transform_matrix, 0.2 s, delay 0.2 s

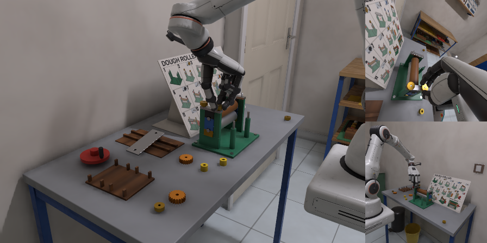R 515 36 166, 1 0 -100, -41 -91 0, 12, tips 13 49 175, 34 80 177, 9 85 178, -14 60 80, -31 60 72. Base. Camera 51 882 496, 54 -76 -38, -81 -58 1
matrix: 0.912 -0.410 0.012 0.515 -0.410 -0.912 -0.003 0.036 0.012 -0.002 -1.000 0.166; gripper: 0.012; thumb: 0.013 0.049 0.175; index: 0.034 0.080 0.177; middle: 0.009 0.085 0.178; ring: -0.014 0.060 0.080; little: -0.031 0.060 0.072
base: 0.000 0.000 0.000

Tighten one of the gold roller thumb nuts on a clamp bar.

matrix: 0.840 -0.542 0.004 0.514 -0.542 -0.840 0.004 0.037 0.002 -0.005 -1.000 0.165; gripper: 0.000; thumb: 0.028 0.078 0.165; index: 0.031 0.069 0.172; middle: 0.008 0.068 0.170; ring: -0.015 0.061 0.079
